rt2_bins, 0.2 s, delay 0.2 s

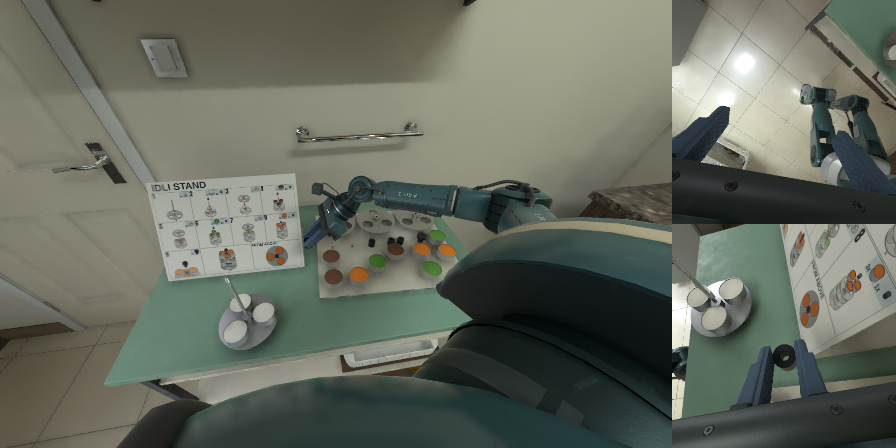R 509 -235 150, 30 64 -71, 91 -42 0, 23. L 277 401 502, 0 0 -100, 0 -100 0, 110. Base. Head -34 41. Camera 99 -48 597, 62 -42 -66, -56 -83 0

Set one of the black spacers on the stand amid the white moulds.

0 116 159 145 129 130 135 255 128 128 128 128 128 128 0 128 128 128 128 128
